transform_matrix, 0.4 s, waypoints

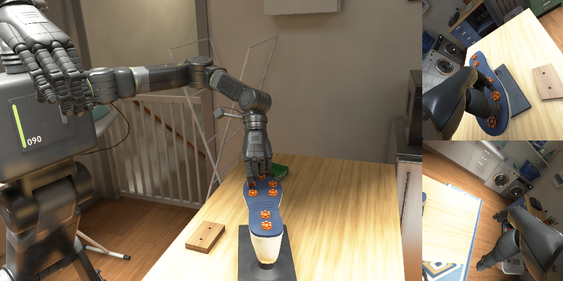R 440 -152 1359, 0 0 -100, 100 0 0, 96, tips 15 -12 123, 21 106 124, 4 106 125, -13 107 122, -28 104 102. L 457 328 1018, 0 0 -100, -54 84 1, 15, tips 16 -26 124, 15 -67 126, 6 -45 63, -10 -42 56, -22 -42 51. Base. Camera 949 -421 1480, -60 72 -35, 78 62 -6
right matrix: 0.001 1.000 0.002 0.440 1.000 -0.001 -0.002 -0.152 -0.002 0.002 -1.000 1.359; gripper: 0.096; thumb: 0.015 -0.012 0.123; index: 0.021 0.106 0.124; middle: 0.004 0.106 0.125; ring: -0.013 0.107 0.122; little: -0.028 0.104 0.102
left matrix: -0.841 -0.541 -0.005 0.457 -0.541 0.841 0.004 0.328 0.002 0.006 -1.000 1.018; gripper: 0.015; thumb: 0.016 -0.026 0.124; index: 0.015 -0.067 0.126; middle: 0.006 -0.045 0.063; ring: -0.010 -0.042 0.056; little: -0.022 -0.042 0.051
base: 0.000 0.000 0.000

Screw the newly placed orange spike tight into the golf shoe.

right matrix: 0.001 1.000 0.001 0.441 1.000 -0.001 -0.002 -0.152 -0.002 0.001 -1.000 1.359
left matrix: -0.390 -0.921 -0.002 0.457 -0.921 0.390 0.000 0.327 0.001 0.002 -1.000 1.018; gripper: 0.016; thumb: 0.016 -0.025 0.124; index: 0.015 -0.069 0.125; middle: 0.006 -0.044 0.068; ring: -0.010 -0.041 0.058; little: -0.021 -0.041 0.051
